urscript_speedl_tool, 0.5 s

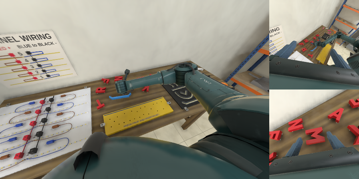R -60 452 499, 3 62 79, 100 0 -4, 79. L -434 -6 206, 65 40 65, 72 -5 -69, 110. Base. Head -20 46. Camera 504, 0 72 70, 100 0 0

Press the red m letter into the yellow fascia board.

speedl(in_tool([-0.028, 0.001, 0.033, -0.01, 0.00, 0.00]), a=5) # right
rq_move(72) # right
speedl(in_tool([0.000, 0.000, 0.000, 0.00, 0.00, 0.00]), a=5) # left
rq_move(0) # left
set_base([0.000, 0.000, 0.000])
set_head([0.00, 0.00])
